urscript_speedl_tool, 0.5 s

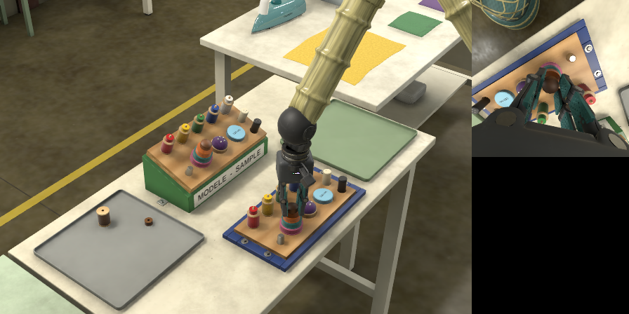R 134 1107 1293, 0 100 0, -100 0 -8, 27. Base. Camera 1204, 0 60 80, 100 0 0

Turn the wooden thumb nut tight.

speedl(in_tool([0.000, 0.000, 0.001, 0.00, 0.00, 1.70]), a=5)
rq_move(255)
set_base([0.000, 0.000, 0.000])
